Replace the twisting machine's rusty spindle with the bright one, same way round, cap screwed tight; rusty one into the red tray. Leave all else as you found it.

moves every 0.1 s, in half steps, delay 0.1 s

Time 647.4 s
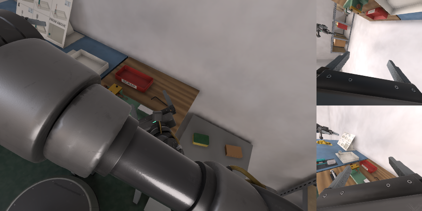C550 R513627359473507596586457527110e547571257 L390633449600507507493508599110e290596392

hold
B500500498
B500500493
B500500485
B500500477
R502500498 B500500470
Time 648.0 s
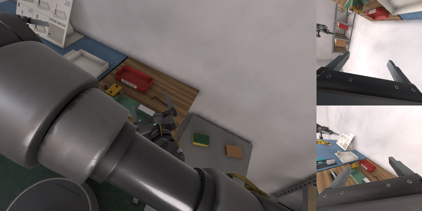C550 R515627354477507597587457524110e545571251 L395633449600507503496508600110e293596396

B500500463
L504500500 B500500456
R500500498 B500500449
B500500443
B500500438
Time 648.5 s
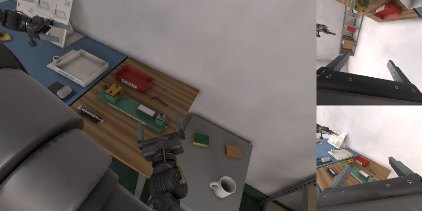C550 R524627334493507600590457509110e537571227 L421633447599507487513508599110e312596411

R500500498 B500500433
R500500498 L500498498 B500500428
B500500422
B500500419
L502500498 B500500415
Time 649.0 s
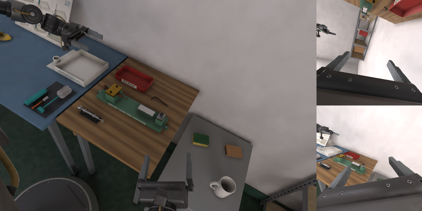C550 R530627299519507598589457486110e515571193 L460633435592507462538508592110e345596429

R500500498 B500500414
B500500411
B500500411
B500500411
B500500411
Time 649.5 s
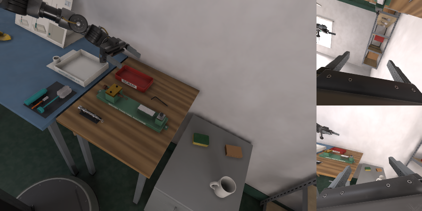C550 R525627257548507587580457459110e478571161 L500633408576507435564508576110e389596438

B500500411
B500500413
B500500414
B500500417
B500500420
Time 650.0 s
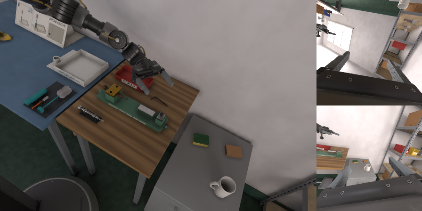C550 R507627220572507569564457437110e434571143 L530633371553507415584508553110e433596433

B500500424
B500500430
L500500502 B500500434
B500500439
R500500502 L500500502 B500500447
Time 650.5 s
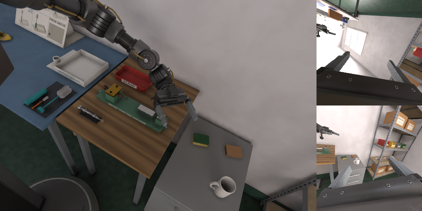C550 R485627194587507549547457423110e395571138 L545633335530507405595508531110e466596419

L498500502 B500500453
B500500459
R502498502 L500500504 B500500466
B500500474
B500500481
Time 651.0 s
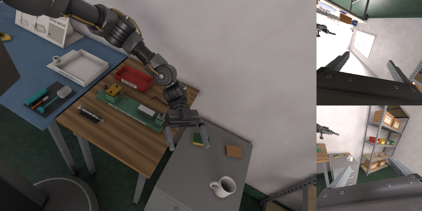C550 R471627183593507536536457417110e373571139 L549633314517507402598508517110e483596409

L500500502 B500500489
R502500502 B502500496
B510500499
L500500502 B523500501
B538500501
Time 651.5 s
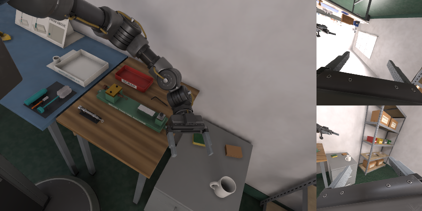C550 R472626181594506534533456417110e374571139 L552632311515507401599507515110e489596406

B550500501
B558500500
B562500501
B563500501
B559500501
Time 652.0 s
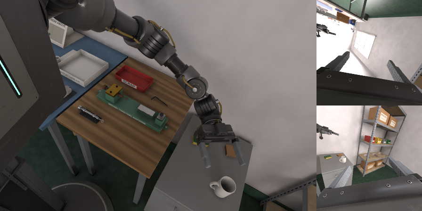C550 R502627173594507534534457417110e403571131 L581633303515507401598508516110e516596399

B550500500
B538500500
B522500500
B508500501
B501500505
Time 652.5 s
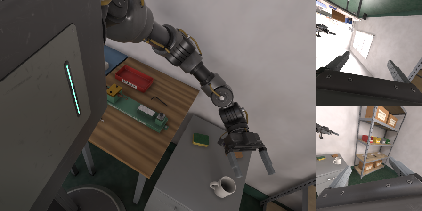C550 R519627169593507535534457417110e419571127 L598634299515507401598508515110e532596395

B499500511
B500500519
B500500526
R508502500 B500500533
B500500539
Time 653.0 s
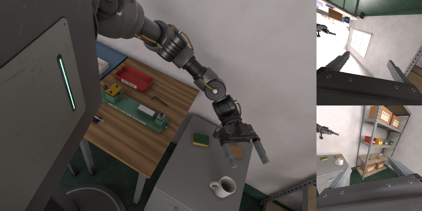C550 R526627175591507541540457419110e430571126 L596633310522507403597508523110e524596401

L496498504 B500500546
L496498504 B500500552
B500500557
R504500502 B500500562
B500500568
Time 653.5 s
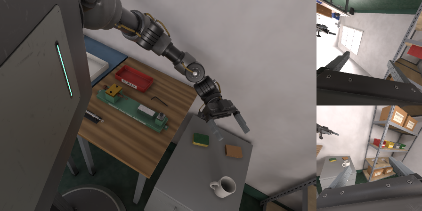C550 R544627192582507557554457428110e459571126 L587633339540507409591508540110e500596414

L498500502 B500500573
B500500577
B500500580
B500500583
B500500585
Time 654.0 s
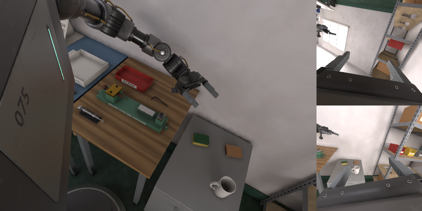C550 R564627223563507577572457446110e501571136 L566633376563507423577508564110e462596424

L500500500 B500500588
R500500500 B500500589
B500500591
B500500590
B500500591
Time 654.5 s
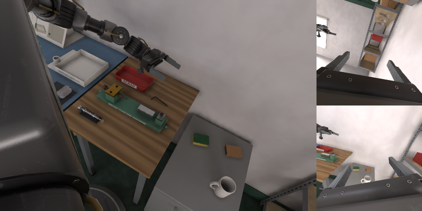C550 R576627264535507593585457471110e543571162 L530633410584507447553508584110e416596423

B500500589
B500500588
B500500587
B500500583
B500500581
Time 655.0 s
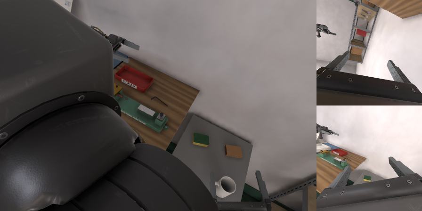C550 R575627306505507600590457498110e575571198 L487633430596507475525508597110e374596408

B500500577
B500500573
B500500568
B500500563
B500500558
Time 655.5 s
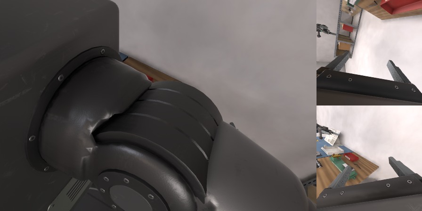C550 R565627338480507598588457521110e592571234 L448633436600507500500508600110e344596386

R500500498 L502498500 B500500553
B500500546
B500500539
L502500498 B500500533
R502500498 B500500526
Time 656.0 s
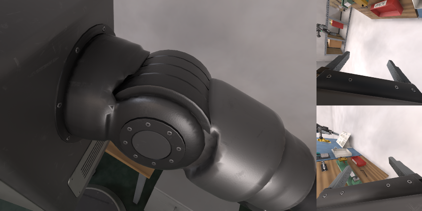C550 R554627357465507593583457535110e597571258 L423633435599507516484508598110e329596369

L502500500 B500500519
L502500500 B500500512
R502500498 L504500500
hold
hold
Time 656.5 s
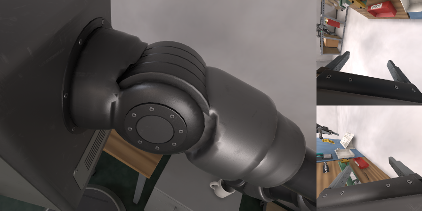C550 R552627361461507592582457538110e598571264 L418633434598507520480508598110e326596365

hold
hold
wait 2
R498502502
R496504508498498502500
R490506514496496504500
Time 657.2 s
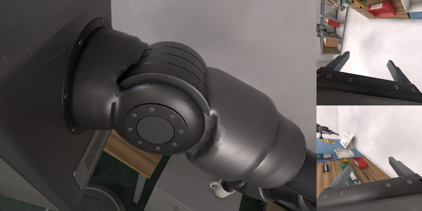C550 R551627361461507592582457538110e598572264 L418633434598507520480508598110e326596365

R485506522494494506500
R481510527492492506500
R479512533490490506500e501510526
R475512537490488508500e503510532
R471512543488486508500e501514538
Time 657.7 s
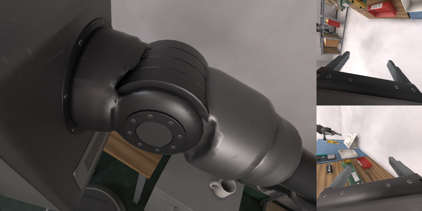C550 R547629368454511588581464546110e598574268 L418633434598507520480508598110e326596365

R469514547486484508500e501514538
R467512551482484507500e501512544
R466510553480482507500e501510550
R466508557478482505500e500508554
R468504559478482501500e502502560
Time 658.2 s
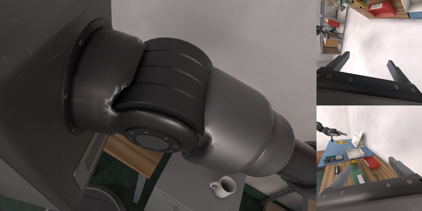C550 R539632380442519579576477561110e598578279 L418633434598507520480508598110e326596365

R472500559478484499500e502496564
R474496559476484497500e502490566
R480492557474486497500e500488568
R484486556474486493500e502478570
R490482554474488491500e502472570
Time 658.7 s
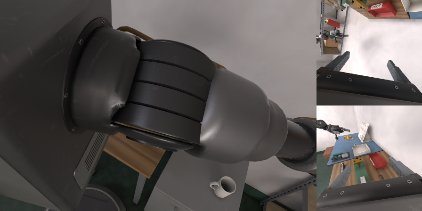C550 R534631394433534566567489573110e598576295 L418633434598507520480508598110e326596365

R497476552474490487500e500466570
R503474548474494485500e498464566
R511468544474496485500e498456562
R515464540476498483500e498452560
R521462537478500483500e499448552
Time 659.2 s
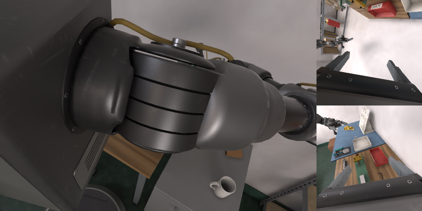C550 R535625405435553554562498578110e598567310 L418633434598507520480508598110e326596365

R523460531481500481500e497450548
R527460527482502483500e497450542
R527460523484504484500e495456538
R525462519486504486500e495456530
R524464515488506486500e495460526
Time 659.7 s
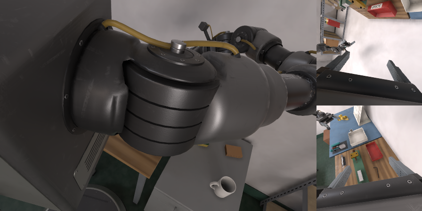C550 R541616411444568547564500577110e598556319 L418633434598507520480508598110e326596365

R522470511490504488500e495468520
R516476508492504492500e496474516
R512482506496504494500
R508490504498502496500
R504496500
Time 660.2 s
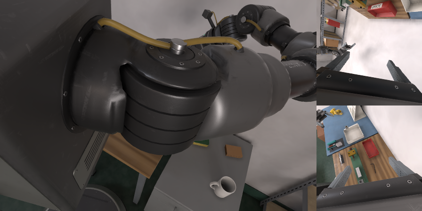C550 R545610413450574545566500575110e597550323 L418633434598507520480508598110e326595365

hold
hold
hold
R500500500500500500460 L506488498494502500460
R500500500500500500460 L512474496484506500460
R500500500500500500460 L524448497470512501460
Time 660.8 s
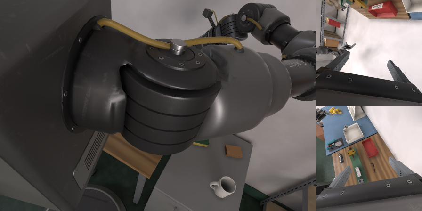C550 R545610413450574545566500575108e597550323 L419631434598508518481512597103e326595366

R500500500498500500460 L534428493456516503460
R500500500498500500460 L546404491442520504460
R500500500500500500460 L552390487432522506460
R500500498500500500460 L556376488426524510460
R502500498500500500460 L556374488426524516500
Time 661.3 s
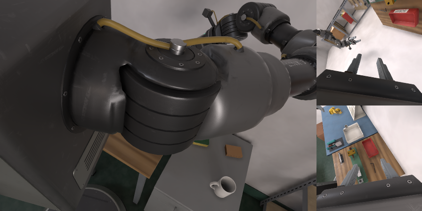C550 R545610413450574544566500575050e597550323 L429609432599515497494555583031e329584377

R502500500500500500472 L556374488425524520500
L556374488425522522500
R500500500 L556376488427520526500
L554378488429518530500
L548390489437516530500
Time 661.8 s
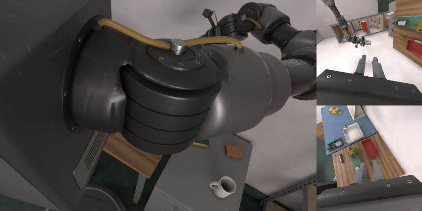C550 R545610413450574544566500575022e597550323 L442580429592523469490592539020e344566395

L540406489447514527500
L528432493463510519500e553426534
L518454495478508513500e533440519
L508478498488504508500e514464506
Le508484504
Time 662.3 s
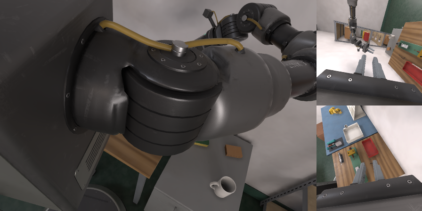C550 R545610413450574544566500575022e597550323 L449564427585526454477597513020e356550403

L498500500
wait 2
R500500500
hold
R500504500 L500504500
R500510500e500508500 L500512500e500512500
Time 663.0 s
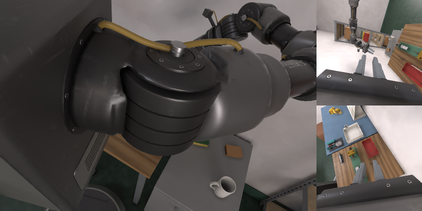C550 R545610413450574544566500575022e597550323 L449564427585526454477597512020e356550403

R500522500e500518500 L500522500e498524500
R500530500e500530498 L500532500e498534500
R500538500e500540498 L500538500e498540500
R500546500e500548498 L500546500e500548500
R500556500e500554500 L500554498e500556500
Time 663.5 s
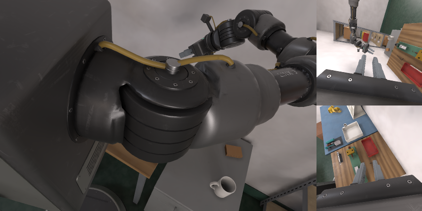C550 R545617413450574544566500575022e597557323 L449571427585526454477597512020e356558403

R498562500e500558500 L500562500e500560500
R498562500e500558500 L500564500e500558500
R500558500e500556500 L500560500e500556500
R500556500e500554500 L500556500e500554500
R500552500e500554498 L498552498e500554500
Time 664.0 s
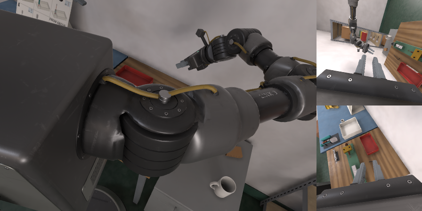C550 R545631413450574544566500575022e597571323 L449585427585526454477597512020e356571402

R500548498e500550498 L498548500e500550500
R500550500e500550498 L500550500e500550500
R500552500e500552500 L500552500e500552500
R500554500e500554500 L500554500e500554500
R500550500e500552498 L500550500e500552500
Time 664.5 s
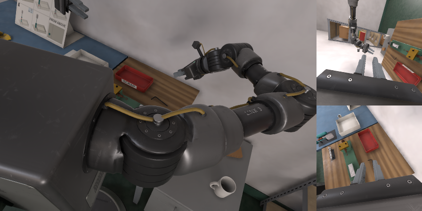C550 R545643413450574544566500575022e597583323 L449598427585526454477597512020e356584402

R500550500e500552498 L500550500e500552500
R500550500e500552498 L500550498e498552500
R500552498e500552498 L500552498e498552500
R500552500e500550498 L500552500e500552500
R498550500e500552500 L500550500e500552500
